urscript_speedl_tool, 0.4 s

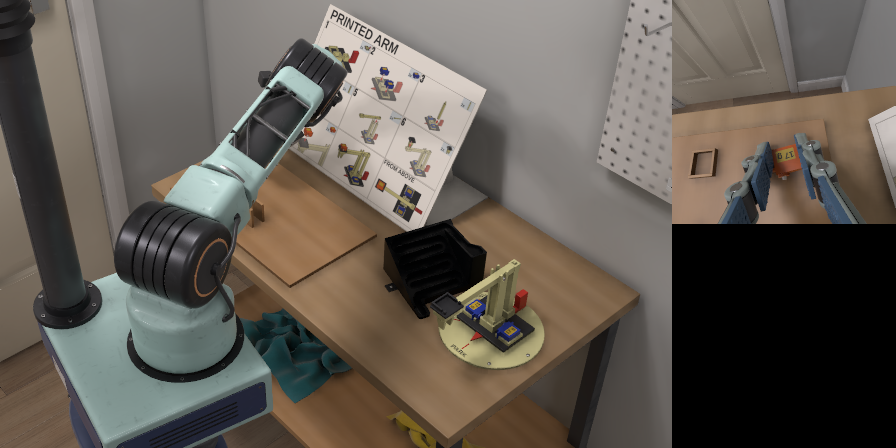R -171 1173 1612, -46 80 39, 65 0 76, 28. Base. Camera 1211, 0 64 77, 100 0 0

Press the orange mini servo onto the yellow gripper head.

speedl(in_tool([0.008, 0.000, -0.011, 0.00, 0.00, 0.00]), a=5)
rq_move(255)
set_base([0.000, 0.000, 0.000])
